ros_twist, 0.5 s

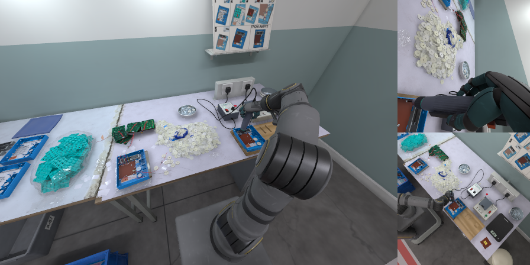R 427 -236 182, 36 -27 -89, 64 77 3, 31, tips 13 14 105, 20 58 105, 5 58 105. Base. Head -17 45. Camera 17 134 574, 68 -21 -71, -29 -96 0

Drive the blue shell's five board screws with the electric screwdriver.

twist: {linear: {x: 0.000, y: 0.000, z: -0.002}, angular: {x: 0.00, y: 0.00, z: 0.00}}
gripper: {position: 0.017}
thumb: {thumb_x: 0.000, thumb_y: 0.000, thumb_z: 0.000}
index: {index_x: 0.000, index_y: 0.000, index_z: 0.000}
middle: {middle_x: 0.000, middle_y: 0.000, middle_z: 0.000}
cmd_vel: {linear: {x: 0.000, y: 0.000}, angular: {z: 0.000}}
head: {pan: 0.00, tilt: 0.00}
